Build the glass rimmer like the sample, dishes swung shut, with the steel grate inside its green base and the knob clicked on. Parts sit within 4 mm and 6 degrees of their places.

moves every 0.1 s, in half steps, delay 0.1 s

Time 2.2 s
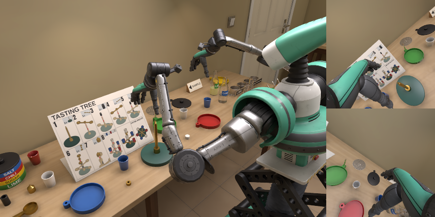C530 R542614543499600500439499580096t515488623i521606624m504606625r487607622l472604602e633598550 L481620463500600499560499420096t515512623i521394624m504394625r487393622l472396602e513625381

hold
B502496501
B508486504
B515473509
L505498511 B522461513
B527454515
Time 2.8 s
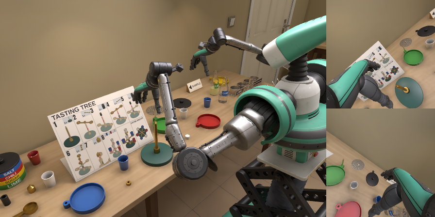C530 R544614548499600501438499578096t515488623i521606624m504606625r487607622l472604602e635598556 L483621468501600500562499421096t515512623i521394624m504394625r487393622l472396602e516625386

B528451515
B527452515
B524458514
B519467511
B512479506
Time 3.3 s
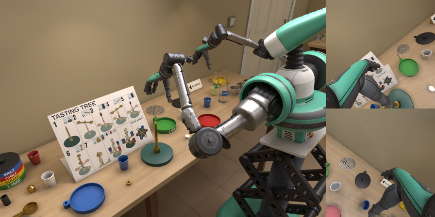C530 R549615572499600500434500575096t515488623i521606624m504606625r487607622l472604602e639598583 L494620488500600499566499425096t515512623i521394624m504394625r487393622l472396602e530625407

hold
R497496490
hold
hold
hold
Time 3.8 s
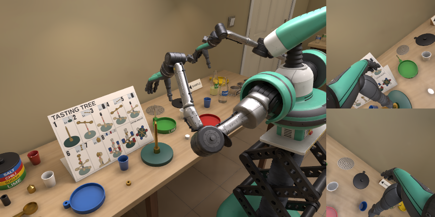C530 R549614574499600500433499574096t515488623i521606624m504606625r487607622l472604602e640598589 L494621489500600499567499425096t515512623i521394624m504394625r487393622l472396602e533625411

hold
hold
hold
hold
hold
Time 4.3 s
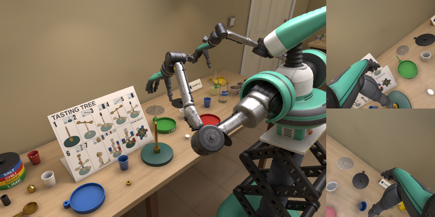C530 R550614575499600500433499574096t515488623i521606624m504606625r487607622l472604602e640598589 L494621490500600499566499425096t515512623i521394624m504394625r487393622l472396602e533625411

hold
Le498508507
Le494520518
Lt500499500i500501500m500501500r500501500l500501500e493524522
L499500511t500494501i500506501m500507500r500507500l500505503
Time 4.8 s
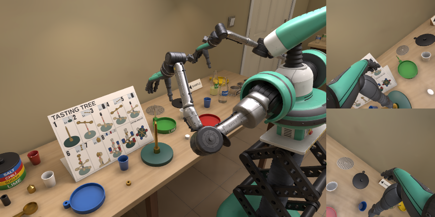C530 R550614575499600500433499574096t515488623i521606624m504606625r487607622l472604602e640598589 L495620490500600499566499425096t515512623i521394624m504394625r487393622l472396602e533627413

L496500526t500489501i500511501m500512500r500512500l500508504e491482506
L493498545500498500500t500485501i500514501m500512500r500512500e486460504
L491500560500496500500t500487500i500512500m500512500r500512500l501507503e480446511
L488504565502496499500t500488500i500511500m500512500r500512500l501507503e476472533
L483506583502496499500t500487500i500511500m500512500r500512500l500511502e466516581
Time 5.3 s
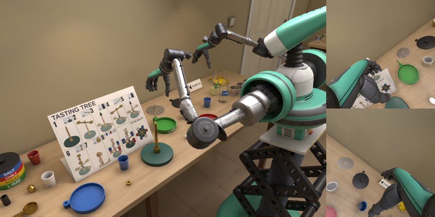C530 R550614575499600500433499574096t515488623i521606624m504606625r487607622l472604602e640598589 L493621501501600498568498427068t515494624i521412626m504411625r488410622l472406607e529620416

L481510608502494501500t500487500i500511500m500512500r500512500l500514501
L482514621501494502500t500490500i500512500m500512500r500512500l500512500
L482520621501496502500t500491500i500505500m500510500r500507500l500511500
L483528618502496501500t500498500i500506500m500505500r500505500l500505500
L482536614502494501500t500498500m500503500r500503500l500504500
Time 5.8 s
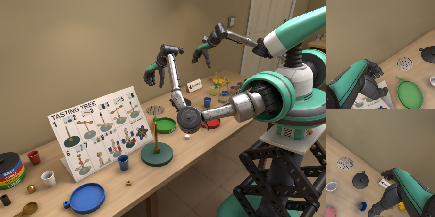C530 R550614575499600500433499574096t515488623i521606624m504606625r487607622l472604602e640598589 L487625530501600499571499429035t515478625i521427626m504429625r488427622l473425609e521625444

L481548608501494502500t500497499i500504499l500502500
L482558604501494502500t499500500i500501500l500501500
L484570597502494501500t500497500i500502500m500501500l500501500
L486582587t501491498i500505499m500503499
L488596571502496501500t500499500i500499500m500499500
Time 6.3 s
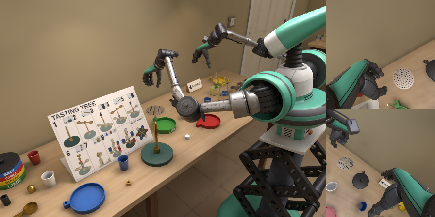C530 R550614575499600500433499574096t515488623i521606624m504606625r487607622l472604602e640598589 L483640559500600499574499433029t515475624i521432625m504431625r488430622l473428609e524627468

L490608556m500499500
L494610539
L496606524i500499500
L497584511
L499554502
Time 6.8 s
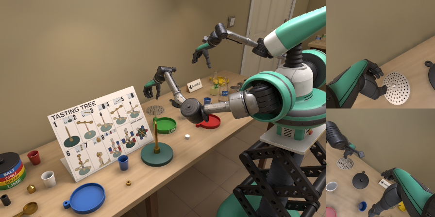C530 R550614575499600500433499574096t515488623i521606624m504606625r487607622l472604602e640598589 L481667571500600499575499434029t515475624i521431625m504431625r488430622l473428609e529635477

L500526500
L501510498500498500500
hold
hold
L502512499
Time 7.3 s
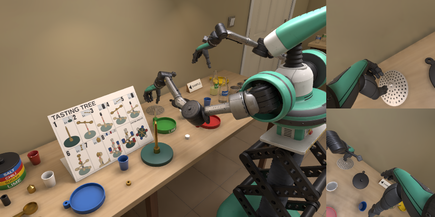C530 R550614575499600500433499574096t515488623i521606624m504606625r487607622l472604602e640598589 L480672571500600500576500435029t515475624i521431625m504431625r488430622l473428609e531638477

L504528499
L506546498
L504552499
L502544499
L502528499
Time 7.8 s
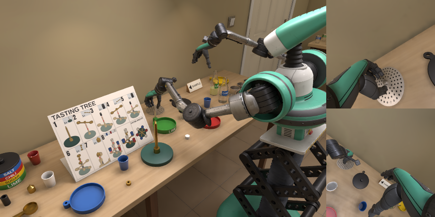C530 R550614575499600500433499574096t515488623i521606624m504606625r487607622l472604602e640598589 L481682571500600500576500435029t515475624i521431625m504431625r488430622l473428609e532641476

L502512499
L499504498
L499500498
hold
hold
hold
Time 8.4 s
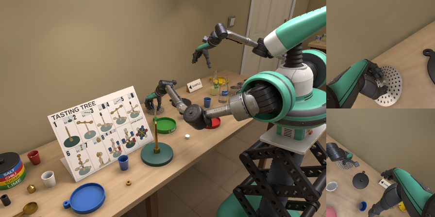C530 R550614575499600500433499574096t515488623i521606624m504606625r487607622l472604602e640598589 L481685571500600500576500435029t515475624i521431625m504431625r488430622l473428609e533643476

L500500500t500495500i500505500m500505500r500505500l500505500
hold
Li500505500m500505500r500505500l500505500
Lt500496500i500505500m500505500r500505500l500505500
Li500505500m500505500r500505500l500505500
Lt500496500i500505500m500505500r500505500l500505500
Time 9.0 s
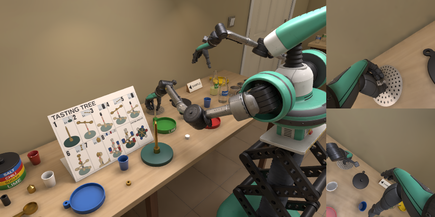C530 R550614575499600500433499574096t515488623i521606624m504606625r487607622l472604602e640598589 L481685571500600500576500435016t515469624i521438625m504438625r488437622l472436609e533643476

Lt500496500i500505500m500505500r500505500l500505500
Lt500496500i500505500m500505500r500505500l500505500
Lt500501500i500500499m500505500r500505500l500505500
Lt500497499i500503499m500501499r500506500l500505500
Lt501490497i500506498m500501499
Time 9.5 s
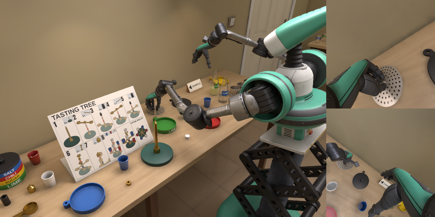C530 R550614575499600500433499574096t515488623i521606624m504606625r487607622l472604602e640598589 L481685571500600500576500435010t515468625i521441625m504445626r488445622l472444609e533643476

Lt501486496i500507498
L500488500m500502499
L500474500i499507498
L500454500t501489497m500504498
L502442499
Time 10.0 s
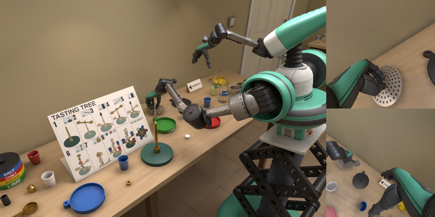C530 R550615575499600500433499574096t515488623i521606624m504606625r487607622l472604602e640598589 L481682571500600500576500435007t515465624i522442626m504443626r488449622l472446609e532642476

L502448499t501488496i499509497
L502468499t502487496i499510497
L500484500t502485495i499510496m501505498
hold
hold
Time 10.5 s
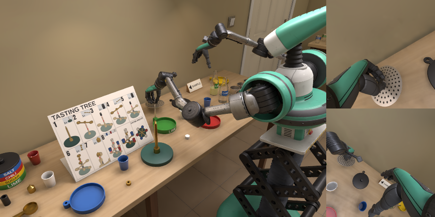C530 R550614575499600500433499574096t515488623i521606624m504606625r487607622l472604602e640598589 L481672571500600500576500435007t515465624i521442626m504444625r488449622l472446609e531639476

hold
L502482499
L503462497
L506432490502498499500
L511412479502496499500
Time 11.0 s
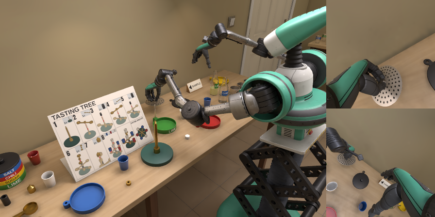C530 R550614575499600500433499574096t515488623i521606624m504606625r487607622l472604602e640598589 L482667570500600500576500435007t515465624i521442626m504444625r488449622l472446609e530638476

L525406454500490500500e479480466
L539420430500486500500
L548448409500482500500
L556476396500478500500
L556494390499472498500
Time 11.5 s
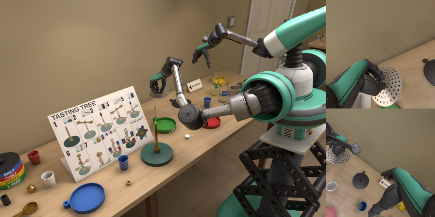C530 R550614575499600500433500574096t515488623i521606624m504606625r487607622l472604602e640598589 L491648553499600502583502445007t515465624i521442626m504444625r488449622l472446609e526636465

L550500390499468498500
L531502397499460498500
L507508409500452500500e504498443
L487544441500456500500e508506461
L476582471498466501500e514520476
